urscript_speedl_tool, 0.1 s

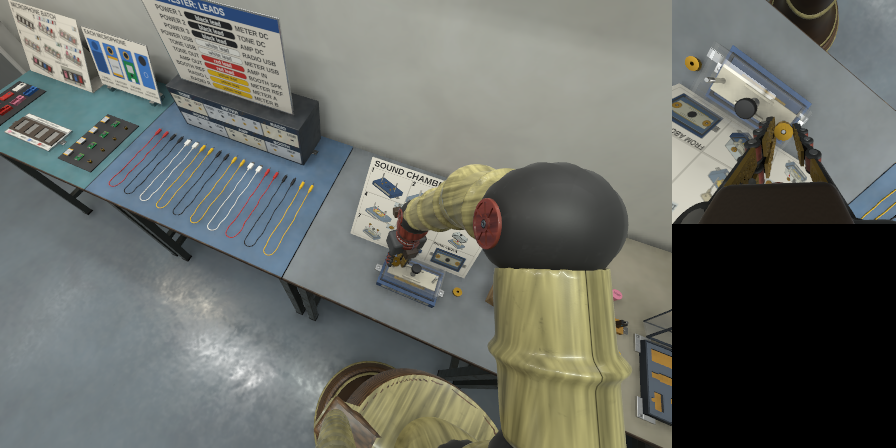R 188 871 340, 0 100 0, -97 0 -25, 27. Base. Camera 986, 0 88 47, 100 0 0

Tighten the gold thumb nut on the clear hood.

speedl(in_tool([0.000, 0.000, 0.000, 0.00, 0.00, 0.00]), a=5)
rq_move(183)
set_base([0.000, 0.000, 0.00])
